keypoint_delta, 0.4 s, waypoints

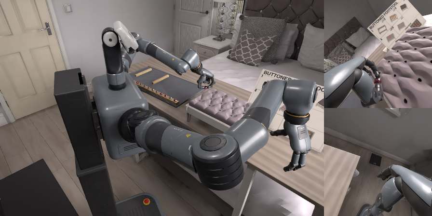R 406 524 512, -16 89 42, 34 45 -83, 96, tips 17 -13 122, 29 102 125, 6 107 124, -18 107 121. L 236 581 1046, 0 100 0, -89 0 -45, 7, tips 17 -30 107, 25 -61 109, 6 -45 64, -13 -42 57. Base. Camera 767, -1 56 83, 100 2 0

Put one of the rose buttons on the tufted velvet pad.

R500500500500500500500500500t500500500i501503498m500500500r500500500 L526523470506501504495501497t502493498i500508496m500500500r500501500 B500500500
